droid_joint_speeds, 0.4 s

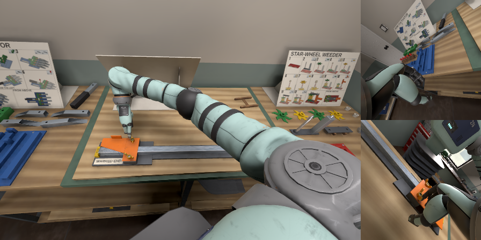R joints 75 23 -54 46 150 -136 -66, 512 -92 69, 0 0 -100, -91 42 0, 27, tips 13 14 104, 11 71 105, 6 36 63. L joints 22 80 -15 134 79 -95 92, 421 328 146, 0 0 -100, -98 -18 0, 32, tips 13 -17 105, 18 -61 106, 3 -62 106. Torso joints 265. Base. Head -33 44. Camera 115 -42 550, 53 -40 -75, -55 -84 6

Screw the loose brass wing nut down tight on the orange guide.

[-0.19, 0.27, 0.00, 0.63, 0.01, 0.13, 0.21, 0.72, 0.000, 0.000, 0.000, 0.000, -0.014, -0.001, 0.000, 0.000, 0.000, -0.02, 0.01, 0.01, 0.00, 0.00, 0.01, -0.01, 0.61, 0.000, 0.000, 0.000, 0.000, 0.000, 0.000, 0.000, 0.000, 0.000, 0.000, 0.000, 0.000, 0.000, 0.00, 0.00]
